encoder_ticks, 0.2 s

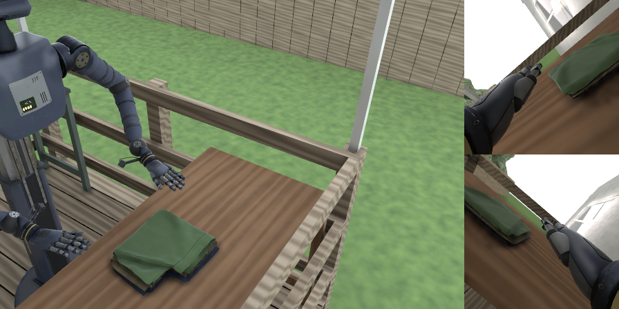R joints -16 44 -47 106 -77 -35 109, 372 -175 95, 54 13 -83, 81 20 55, 29, tips 55 104 74, 27 143 97, 4 153 102, -17 145 98, -40 122 85. L joints -13 46 -36 100 -66 -22 107, 432 252 88, 48 -11 -87, -85 19 -49, 30, tips 56 -104 74, 27 -144 97, 5 -153 102, -17 -145 97, -40 -124 84. Torso joints 879. Base. Camera 1322 -720 1224, -42 69 -59, 85 53 2
1868,2544,1515,3255,1168,1646,3289,29,55,104,74,27,143,97,4,153,102,-17,145,98,-40,122,85,1900,2577,1641,3188,1294,1798,3263,30,56,-104,74,27,-144,97,5,-153,102,-17,-145,97,-40,-124,84,879,0,0,2048

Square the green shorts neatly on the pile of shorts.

1868,2544,1515,3255,1168,1647,3289,29,55,104,74,27,143,98,4,152,102,-17,144,97,-40,122,85,1980,2576,1581,3174,1441,1775,3149,30,56,-104,74,27,-143,97,5,-154,101,-17,-144,98,-40,-125,84,879,0,0,2048
